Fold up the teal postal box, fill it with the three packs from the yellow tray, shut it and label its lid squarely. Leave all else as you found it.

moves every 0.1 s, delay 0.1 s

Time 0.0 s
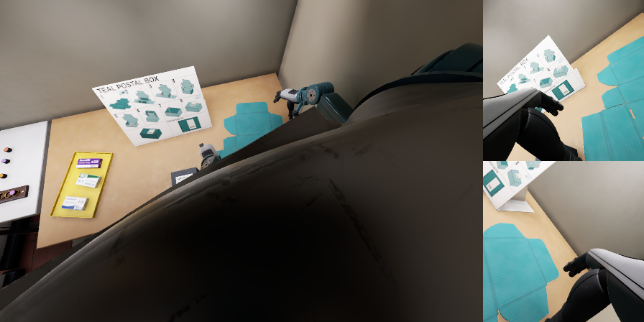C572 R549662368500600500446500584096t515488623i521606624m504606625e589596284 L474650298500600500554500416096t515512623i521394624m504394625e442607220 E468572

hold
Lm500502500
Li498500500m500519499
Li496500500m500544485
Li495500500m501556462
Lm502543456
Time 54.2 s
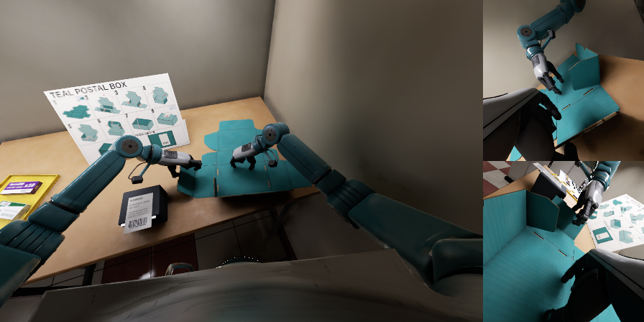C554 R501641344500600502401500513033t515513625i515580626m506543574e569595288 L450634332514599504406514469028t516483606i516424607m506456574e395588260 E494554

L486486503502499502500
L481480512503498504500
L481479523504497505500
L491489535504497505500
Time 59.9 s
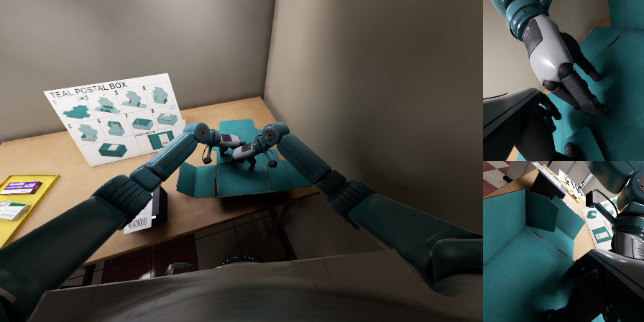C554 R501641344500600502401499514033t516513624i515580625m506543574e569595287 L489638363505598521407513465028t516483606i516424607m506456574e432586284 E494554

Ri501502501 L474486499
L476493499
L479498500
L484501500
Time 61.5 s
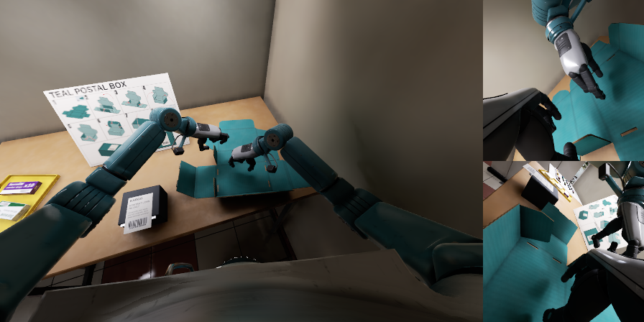C554 R499634338496599510404494528033t515514624i515581626m506543574e574600279 L472619352505599514408511461028t516482606i516424607m506456574e412584278 E494554

R492494485508514506500 L484477465492497499500
R494490486508514506500 L486480469492497499500
R496487488508514506500 L489484476493498499500
R499481491506515506500 L493490484
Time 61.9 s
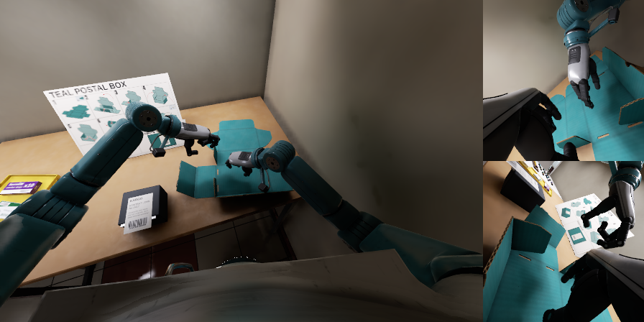C554 R497628332490597524415480548033t515514624i515581626m506543574e575607267 L466610338506600504410507457028t516482606i516424607m506456574e403583272 E494554

R502474493505515506500 L497496493498500500500
R509468494502514505500
R518463496497511504500
R524468497491507501500
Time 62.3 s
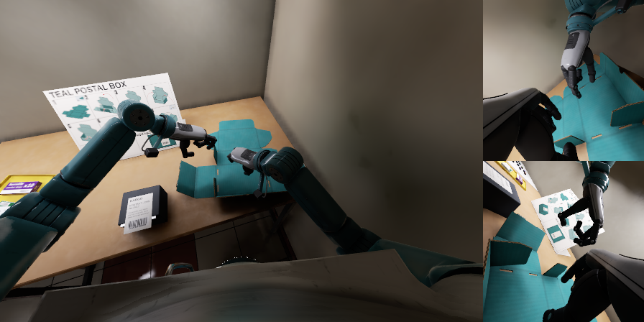C554 R501616330488596527426473562033t515514624i515581626m506543574e573609262 L466609337506600503410507457028t516482606i516424607m506456574e401583272 E494554

R526480496487501497500
R525493494485497495500
R522503493485495494500
R515506494489496495500
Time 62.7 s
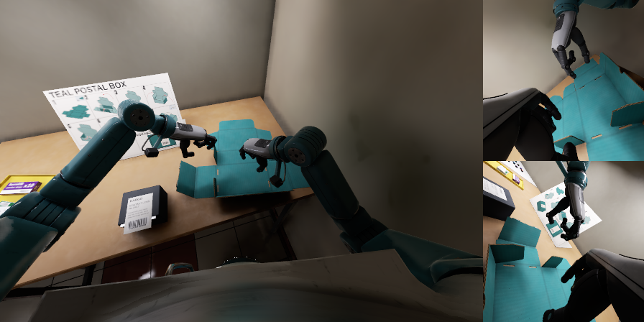C554 R512612327494600506424492564033t515514624i515581626m506543574e577605269 L466610337506600503410507457028t516482606i516424607m506456574e401583272 E494554

R507504497494498497500
R501501499498499499500
hold
hold
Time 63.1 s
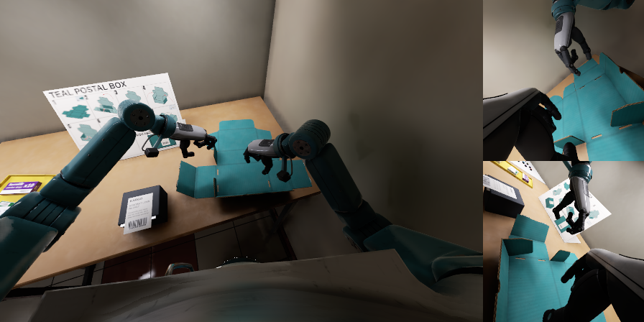C554 R513612326496600503423495563033t515514624i515581626m506543574e578605270 L466610337506600503410507457028t516482606i516424607m506456574e401583272 E494554

hold
hold
L500500499
hold
L500500499
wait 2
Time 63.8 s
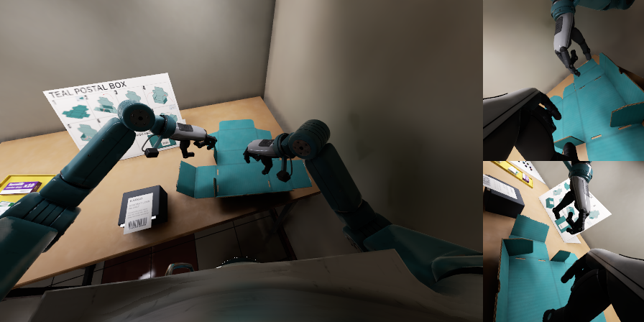C554 R513612326496600503423495563033t515514624i515581626m506543574e578605270 L466609337506600503410507457028t516482606i516424607m506456574e401583271 E494554

hold
B500507494
B499518483
B498531472
B498542462
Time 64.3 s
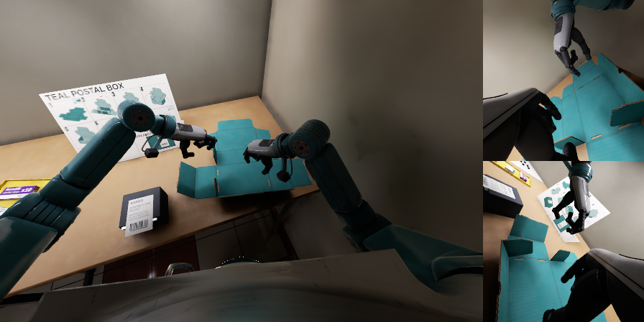C554 R513612326496600503423495563033t515514624i515581626m506543574e577605270 L466609337506600503410507457028t516482606i516424607m506456574e401583271 E494554

B499551453
B499557447
B499560444
B499561444
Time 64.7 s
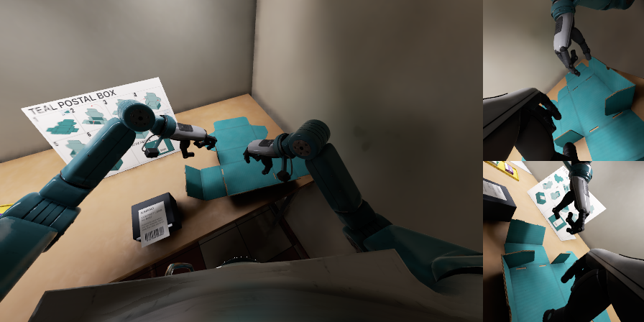C554 R513612326496600503423495563033t515514624i515581626m506543574e580605272 L466609337506600503410507457028t516482606i516424607m506456574e404583270 E494554

B499560446
B499555449
B499547456
B499538465
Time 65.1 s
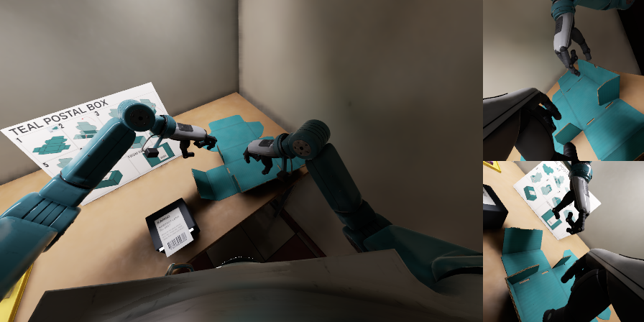C554 R513612326496600503423495563033t515514624i515581626m506543574e580605271 L466610337506600503410507457028t516482606i516424607m506456574e403583271 E494554

B499527475
B499514486
hold
hold
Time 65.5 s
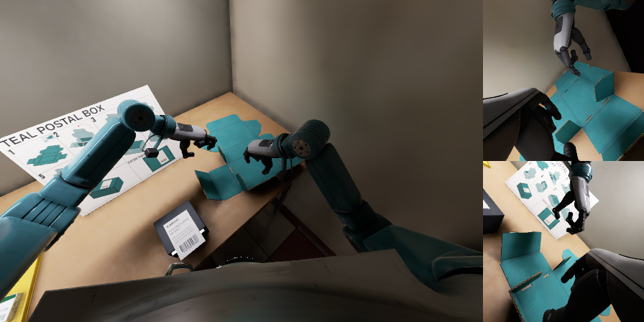C554 R513612326496600503423495563033t515514624i515581626m506543574e578605270 L466609337506600503410507457028t516482606i516424607m506456574e402583271 E494554

hold
hold
hold
hold
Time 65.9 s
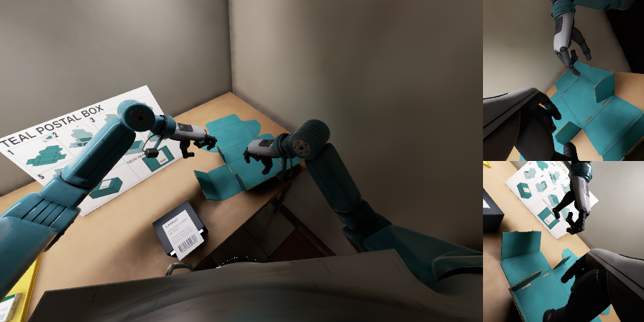C554 R513612326496600503423495563033t515514624i515581626m506543574e578605270 L466609337506600503410507457028t516482606i516424607m506456574e401583271 E494554

hold
R511497503500506500500
R522496506501512500500
R530500508501516501500
R533507509501518501500
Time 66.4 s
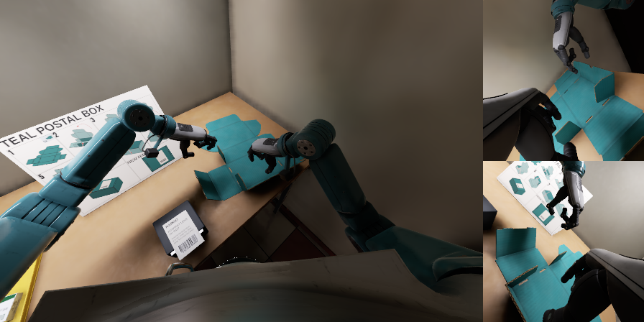C554 R521612328496600504433494574033t515514624i515581626m506543574e581605267 L466609337506600503410507457028t516482606i516424607m506456574e401583271 E494554

R533516508501518500500
R529522507501515500500
R518524505501509500500
R507523502500504500500
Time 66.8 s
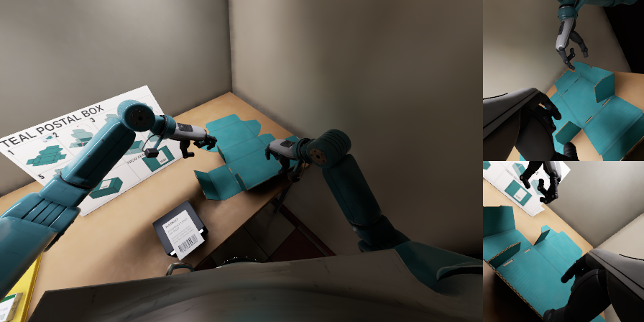C554 R532619331496600506449493586033t515514624i515581626m506543574e586607258 L466609337506600503410507457028t516482606i516424607m506456574e401583271 E494554

R502523501
R500521500
R500513499
hold
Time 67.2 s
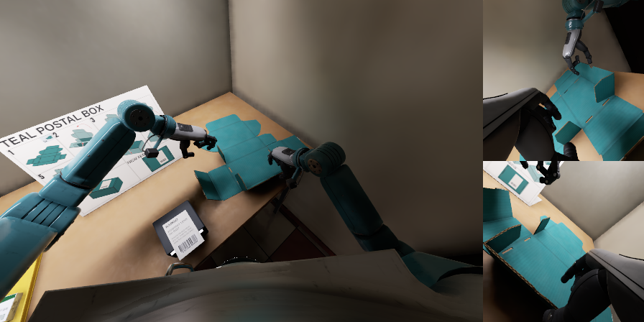C554 R533628331496600506451493587033t515514624i515581626m506543574e586608254 L466610337506600503410507457028t516482606i516424607m506456574e401583271 E494554

R500501500
hold
Rt500503500i500497500
R499500501t500505500i500495500
R498500503i500495500
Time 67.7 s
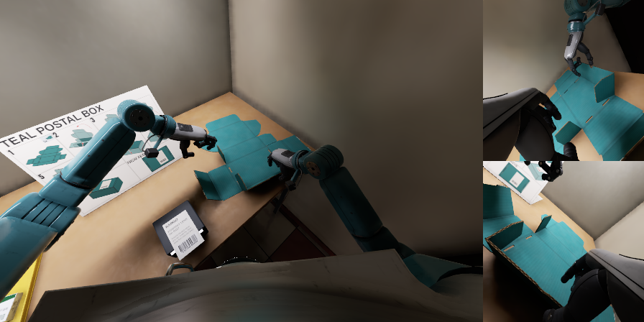C554 R533628332496600506450493587030t515516624i515578626m506543574e586608254 L466609337506600503410507457028t516482606i516424607m506456574e401583271 E494554

R498501504t500504500i500494500
R498501503t500504500i500494500
R498500503t500504500i500493500
R498500503t500504500i500493500
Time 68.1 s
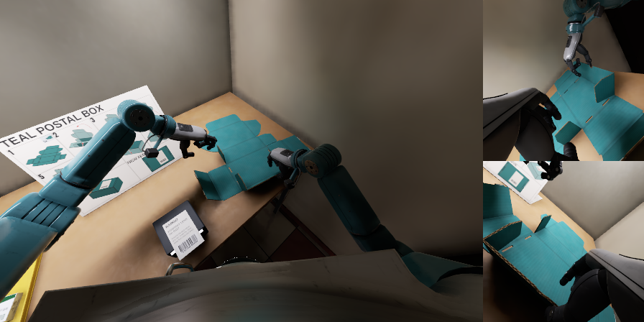C554 R532629333496600506450493587023t515519624i515572626m506543574e585608255 L466609337506600503410507457028t516482606i516424607m506456574e401583271 E494554

R498501503t500504500i500493500
R498501503t500504500i500493500
R498501504t499505500i500493500
R498500504t500505500i501493500
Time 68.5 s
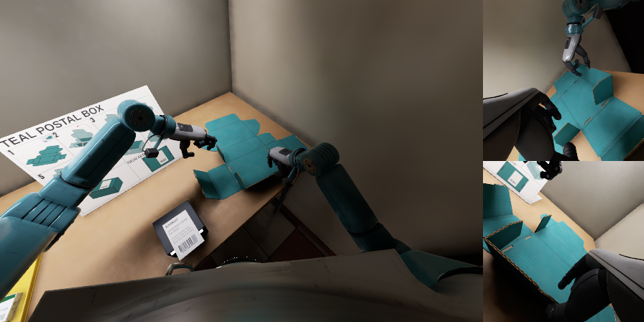C554 R531629334496600506450493587015t515523625i515564626m506543574e584608256 L466609337506600503410507457028t516482606i516424607m506456574e401583271 E494554

Rt500501500i501493500
Rt500499500i501493500
Ri501493500
Rt500504499i500495498
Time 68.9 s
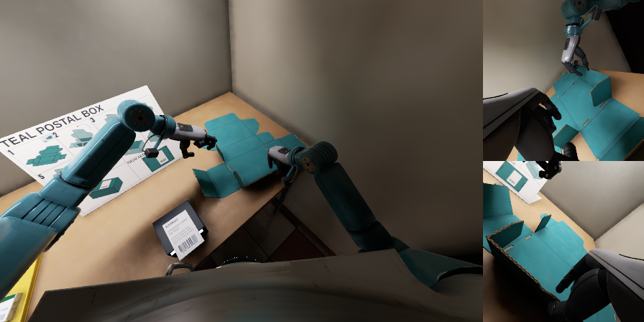C554 R531629335496600506450493587010t515525625i516556626m506543574e584608257 L466609337506600503410507457028t516482606i516424607m506456574e401583271 E494554

Rt500503500i500497499
Rt500507500i500498500
Rt501506499i501496499
Rt501515496i502486494m500500497
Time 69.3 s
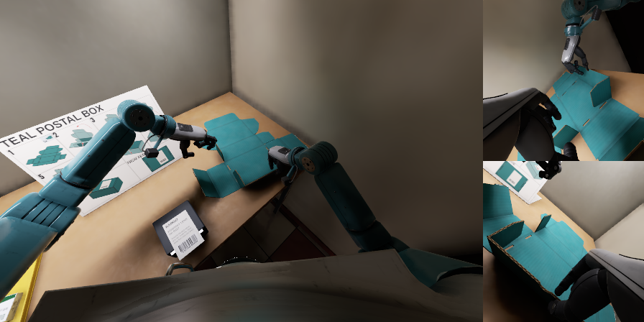C554 R531629335496600506450493587004t515529625i517552626m506543574e584608257 L466609337506600503410507457028t516482606i516424607m506456574e401583271 E494554

Rt502522492i504478489
Rt502521491i504480489m500500497
Rt502522492i504480490m500500497
Ri504480490m500500497
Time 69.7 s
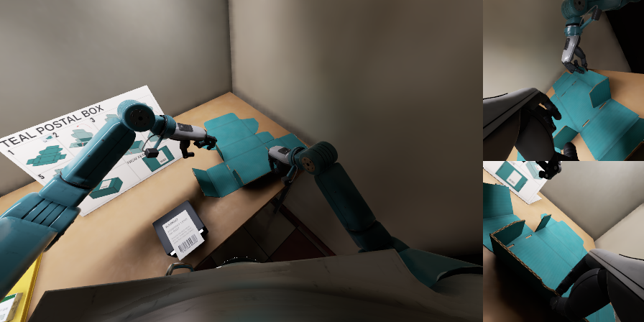C554 R531629335496600506451493587000t516534623i518546623m506544571e584608257 L466609337506600503410507457028t516482606i516424607m506456574e401583271 E494554

Rt502521492m500500497
R495500497500502500500m500500497
R488501492500505500500
R483501489500507500500t502522491m500500497
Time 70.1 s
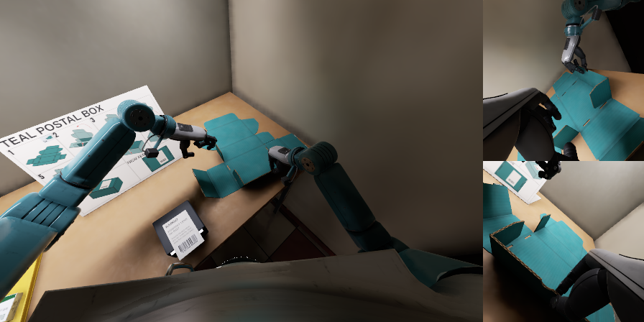C554 R528629334496600506454492588000t516534623i518546624m506544567e582609256 L466609337506600503410507457028t516482606i516424607m506456574e401583271 E494554

R481501489500507500500
R481501489500507499500m500500497
R481501489499507499500
R481501490499507500500
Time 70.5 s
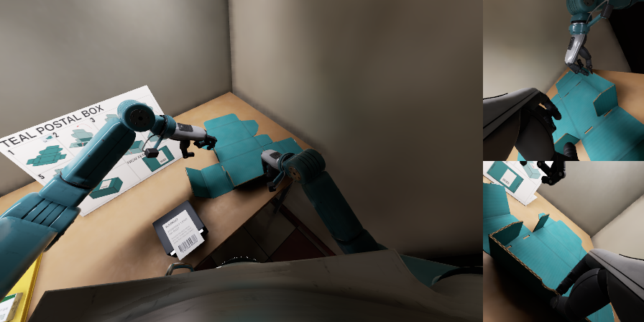C554 R521629329497600507463493593000t515534623i517546624m506544564e574611252 L466609337506600503410507457028t516482606i516424607m506456574e401583271 E494554

R481501490500507500500m500501499e489502499
R481501489500507500500e495500504
R482501490500507500500e496499506
R481500490500507500500e493499507
